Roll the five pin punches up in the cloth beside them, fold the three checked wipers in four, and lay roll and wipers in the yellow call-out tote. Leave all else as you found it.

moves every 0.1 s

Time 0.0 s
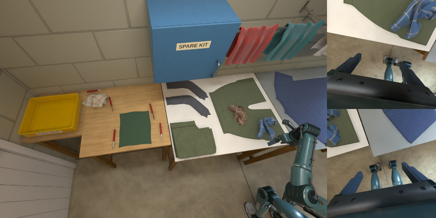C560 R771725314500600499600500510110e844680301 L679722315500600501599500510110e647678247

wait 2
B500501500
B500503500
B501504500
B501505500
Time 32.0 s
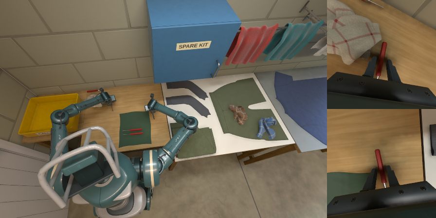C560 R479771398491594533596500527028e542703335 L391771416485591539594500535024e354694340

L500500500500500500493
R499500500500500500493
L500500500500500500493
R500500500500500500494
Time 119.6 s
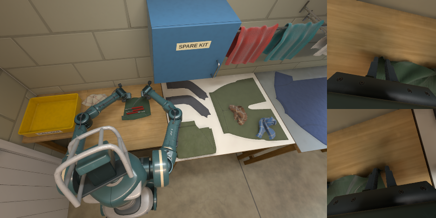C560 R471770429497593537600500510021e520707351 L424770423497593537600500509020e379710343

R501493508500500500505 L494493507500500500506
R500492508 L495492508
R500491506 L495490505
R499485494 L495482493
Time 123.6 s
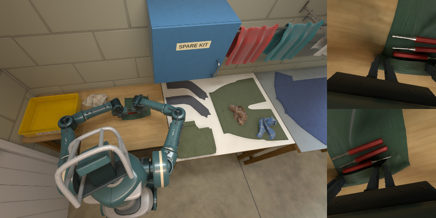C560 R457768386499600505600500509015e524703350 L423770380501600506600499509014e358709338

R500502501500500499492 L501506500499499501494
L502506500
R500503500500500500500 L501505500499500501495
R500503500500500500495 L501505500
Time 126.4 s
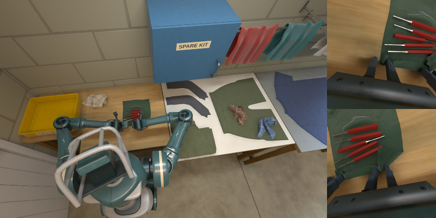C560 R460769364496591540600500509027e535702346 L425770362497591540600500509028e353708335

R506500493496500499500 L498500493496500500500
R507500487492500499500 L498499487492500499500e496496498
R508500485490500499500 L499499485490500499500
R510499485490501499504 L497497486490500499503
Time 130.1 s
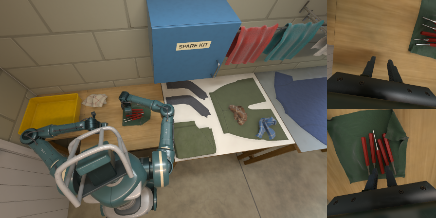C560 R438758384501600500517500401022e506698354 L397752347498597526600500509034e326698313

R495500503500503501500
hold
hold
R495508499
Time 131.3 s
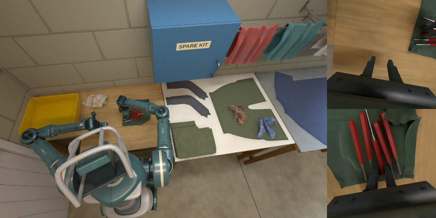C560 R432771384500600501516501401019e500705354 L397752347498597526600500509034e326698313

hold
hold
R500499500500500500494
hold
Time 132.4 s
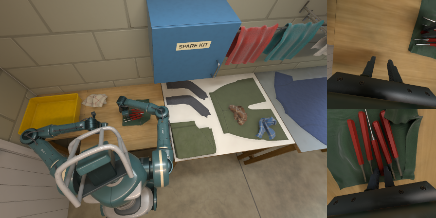C560 R432771383500600501516501401014e500705354 L397752347498597526600500509034e326698313

R500488500
R500485500
R501486503
R504491518500502500500
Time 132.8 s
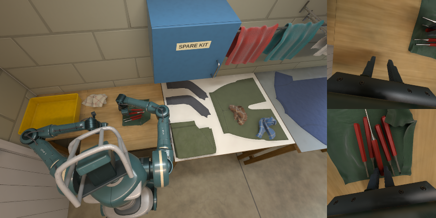C560 R432765385500600501516501401014e500702354 L397752347498597526600500509034e326698313

R507497534499503500500
R509500542499504500500
R509502540501504500500
R505510525501502500500
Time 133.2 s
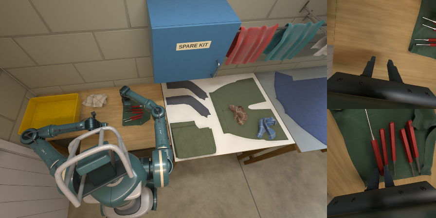C560 R436766402500600500510500400014e494704353 L397752347498597526600500509034e326698313

R501517508
R500515501
R500508500501500500510
R500503500500500500505
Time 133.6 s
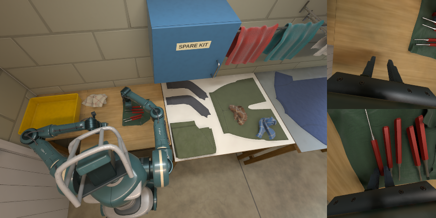C560 R436771402500600501510501401019e492707353 L397752347498597526600500509034e326698313

hold
hold
hold
hold
R500493500
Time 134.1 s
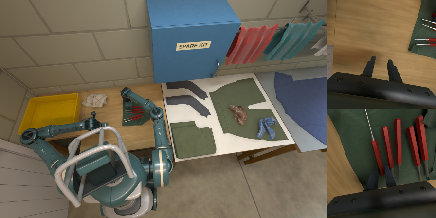C560 R436771402500600500510500401019e492707353 L397752347498597526600500509034e326698313

R500487500
R500484500
R502486499500501500500
R511488496500503500500
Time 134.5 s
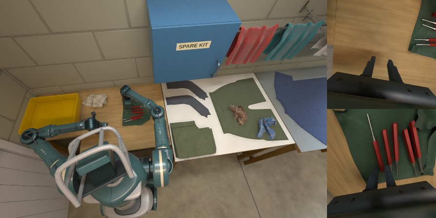C560 R436764402500600500509500400019e493704353 L397752347498597526600500509034e326698313

R520490492500505500500
R524491490500506500500
R523492490500506500500
R514495493
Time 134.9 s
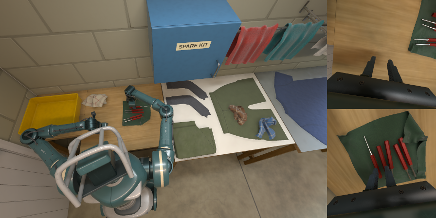C560 R446761398500600501501501400019e506701354 L397752347498597526600500509034e326698313

hold
R500500500
hold
R501502499
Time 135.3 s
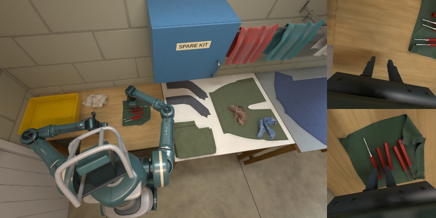C560 R446761397500600501501501400019e508700354 L397752347498597526600500509034e326698313

R503511498500495500500
R505520497500491500500
R503519498500493500500
R501514499
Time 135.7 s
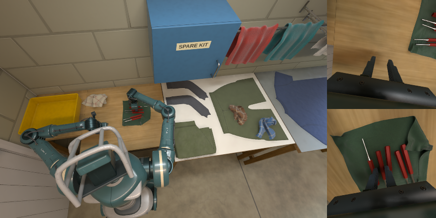C560 R448768396500600500510500400019e509704354 L397752347498597526600500509034e326698313

R500511500
R500510500
R500508500
R500508500500500500494
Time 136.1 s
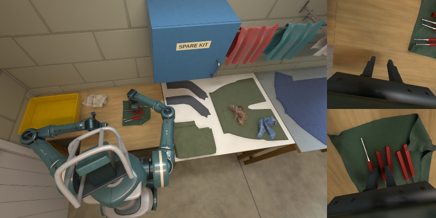C560 R448769396500600501510501400019e509705353 L397752347498597526600500509034e326698313

hold
hold
R501503500500500500495
hold
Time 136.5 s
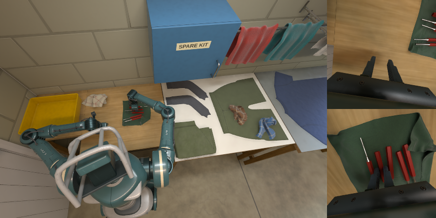C560 R448770396500600501510501401012e509705353 L397752347498597526600500509034e326698313

hold
hold
R501504500500500499496
hold
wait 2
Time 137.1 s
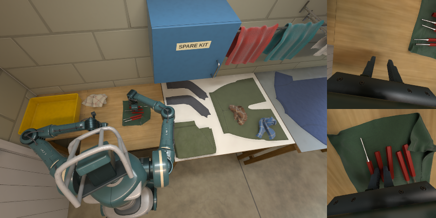C560 R448770396500600501510501401012e509705353 L397752347498597526600500509034e326698313

R501500500
R501496500
R501494500
R501493501500501500497
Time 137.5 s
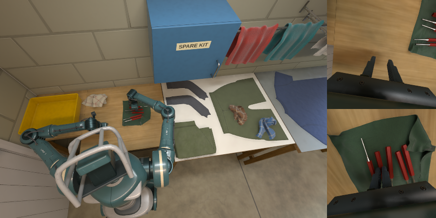C560 R448769396500600500510500401006e509704353 L397752347498597526600500509034e326698313

R502494502
hold
hold
hold
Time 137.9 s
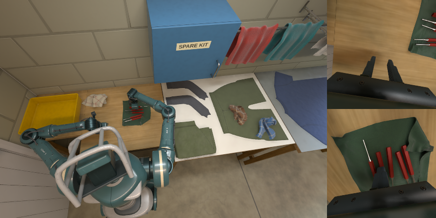C560 R449767397500600501509501400000e510704353 L397752347498597526600500509034e326698313

R508496504500500500522
R514493506500500500523
R508492498500503500500
R497494486499505500515
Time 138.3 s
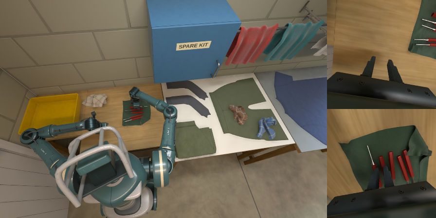C560 R452765398500600501508501400018e512702353 L397752347498597526600500509034e326698313

R492493481499505500500
R492494482500505500500
R495496489500504500500
hold
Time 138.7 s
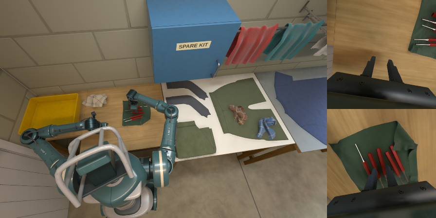C560 R449763391500600500501500400024e514701353 L397752347498597526600500509034e326698313

R500500500
hold
R501501501
R508504507500497500500
R516507513500495500496
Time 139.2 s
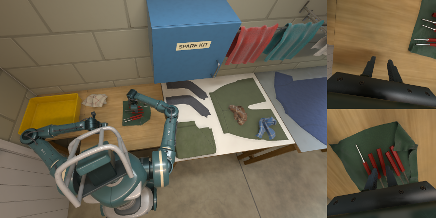C560 R449763391500600500501500400024e514701353 L397752347498597526600500509034e326698313

R519509516500495500500
R518509515500495500500
R511510509500496500500
R503511503
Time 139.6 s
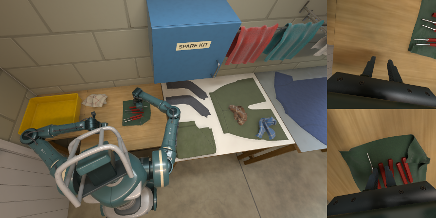C560 R457767397500600500509500400020e517704352 L397752347498597526600500509034e326698313

R500511500
R500510500
R500506500
hold
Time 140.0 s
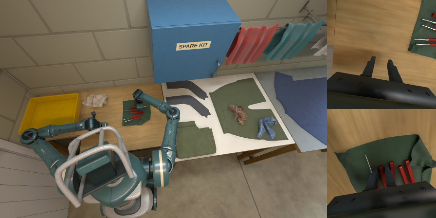C560 R457771397500600500509500400020e517706352 L397752347498597526600500509034e326698313

hold
R500500500500500500493
hold
R500500500500500500494
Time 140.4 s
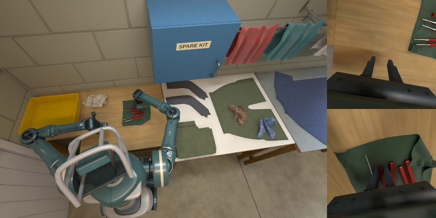C560 R457771397500600500509500400015e517706352 L397752347498597526600500509034e326698313

hold
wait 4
R500496500
R500493500
R500490500
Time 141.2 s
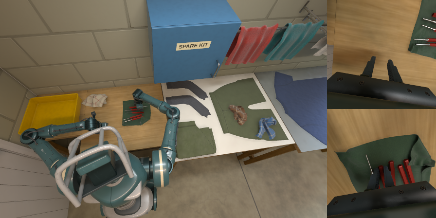C560 R457770397500600500509500400014e517705352 L397752347498597526600500509034e326698313

R501491501
R505494504
R509498507
R512500508
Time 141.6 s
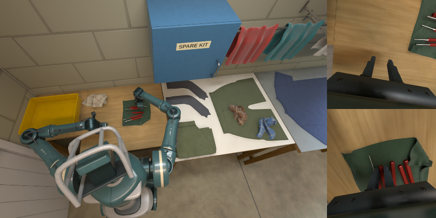C560 R459767399500600500509500400014e518704352 L397752347498597526600500509034e326698313

R512501507
R507503504
R502504502500500500510
R500503500500500500505
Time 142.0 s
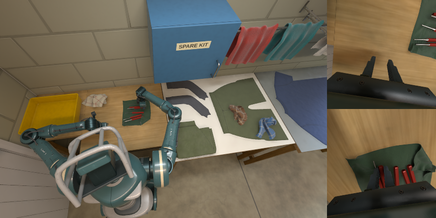C560 R463768401500600500509500400015e519704352 L397752347498597526600500509034e326698313

hold
hold
hold
hold
R499493499500500500504
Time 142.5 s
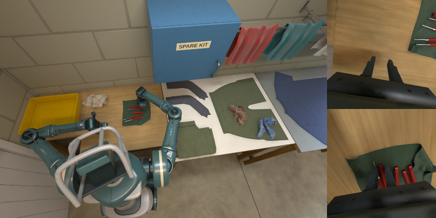C560 R463768401500600500509500400020e519705352 L397752347498597526600500509034e326698313

R496487496
R486488488500502500500
R476492480500505500500
R471494476500505500500
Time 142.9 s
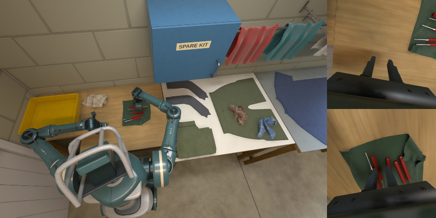C560 R455764395500600500505500400023e518702352 L397752347498597526600500509034e326698313

R473494477500505500500
R483496486
hold
hold
R500500500
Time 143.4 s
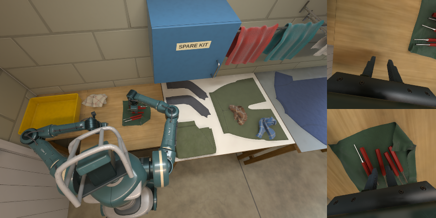C560 R449762390500600500501500400023e515701353 L397752347498597526600500509034e326698313

R499501500500500500497
R496508500500499500500
R493514500
R494515500
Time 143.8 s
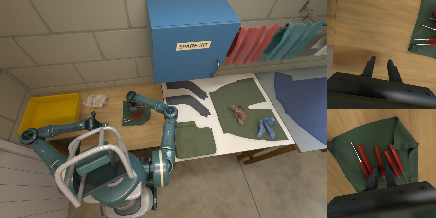C560 R447766390500600500502500400020e513703353 L397752347498597526600500509034e326698313

R499513501
R500512500
R500510500
R500506500
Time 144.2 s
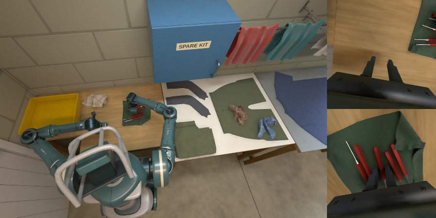C560 R447771390500600500502500400020e512706353 L397752347498597526600500509034e326698313

R500502500
hold
R500500500500500500493
hold
R500500500500500500493
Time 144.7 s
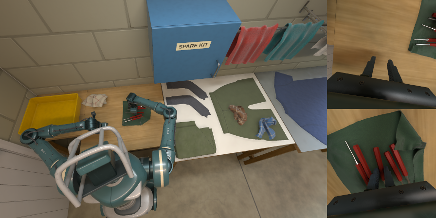C560 R447771390500600500502500400015e512706353 L397752347498597526600500509034e326698313

hold
hold
R500500500500500500495
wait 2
R500496500
R500492500
R500490500
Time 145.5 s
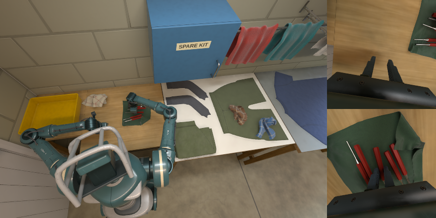C560 R447770390500600500502500400014e512705353 L397752347498597526600500509034e326698313

R501491501
R504494506500498500500
R507498511500496500500
R508500514500496500500
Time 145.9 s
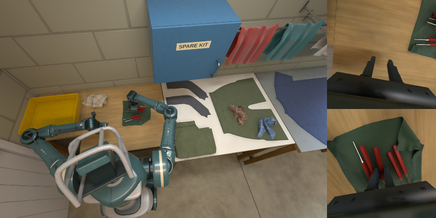C560 R449767392500600500505500400014e512704353 L397752347498597526600500509034e326698313

R508501513500496500500
R504502508
R501504503500499500510
R500503500500500500505
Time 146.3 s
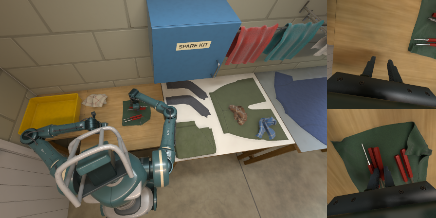C560 R451768396500600500509500400019e512705353 L397752347498597526600500509034e326698313

hold
hold
hold
hold
R498493498
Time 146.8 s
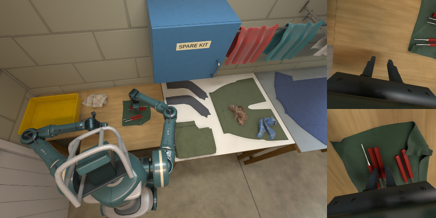C560 R451768396500600500509500400019e512705353 L397752347498597526600500509034e326698313

R495487495500499500500
R486489486500496500497
R478494477500493500500
R474497472500492500500
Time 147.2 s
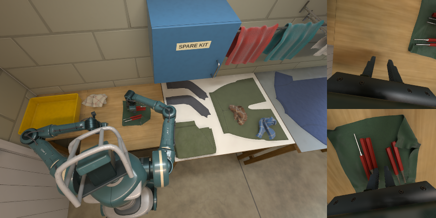C560 R444764389500600500516500401016e510703353 L397752347498597526600500509034e326698313

R474497472500492500496
R474497472500491500500
R476497474500492500500
R485498484500495500500
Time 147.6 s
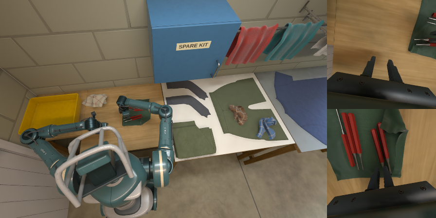C560 R433763377500600500528500404012e505702354 L397752347498597526600500509034e326698313

R495499495
hold
hold
R494509498
R489517497
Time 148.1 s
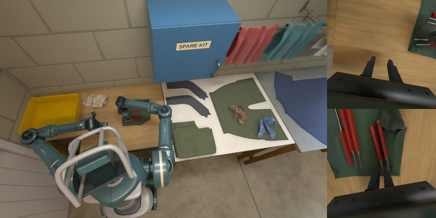C560 R431764377500600500528500404012e503703354 L397752347498597526600500509034e326698313

R492516498
R497511499
R500509500
R500508500
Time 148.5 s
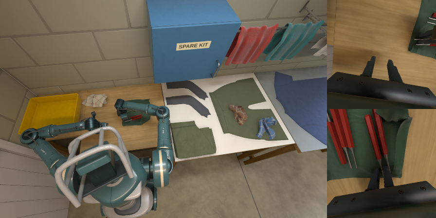C560 R429770376500600500528500404012e501706354 L397752347498597526600500509034e326698313

R500505500
hold
hold
R500500500500500500488
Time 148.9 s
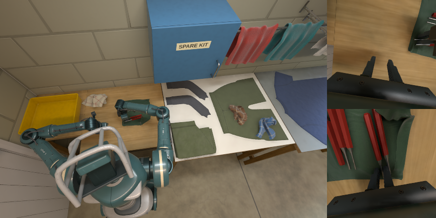C560 R429771376500600500528500404012e501706354 L397752347498597526600500509034e326698313

hold
hold
hold
hold
hold
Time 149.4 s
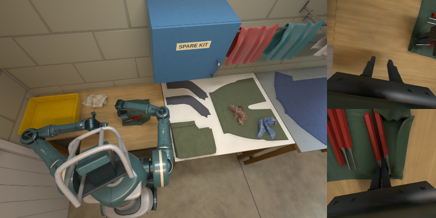C560 R429771376500600500528500404004e501706354 L397752347498597526600500509034e326698313

R500492500
R500484500
R500481500e501487501
R501483502e500487500
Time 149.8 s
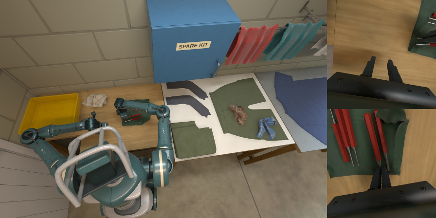C560 R429765376500600500528500404004e501703354 L397752347498597526600500509034e326698313

R504490511500502499500
R507498520500505500500
R508500525500506500500
R508500526500507500500
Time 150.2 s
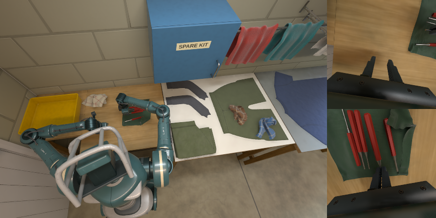C560 R432763385500600500521500402004e501702354 L397752347498597526600500509034e326698313

R507500526500507500500
R507501526500506500500
R507501525501506499500
R507501524501506499500
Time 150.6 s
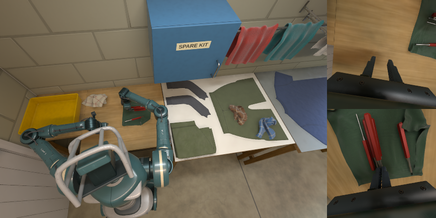C560 R436764396500600500511500401004e498703354 L397752347498597526600500509034e326698313

R505500515500504500500
hold
hold
hold
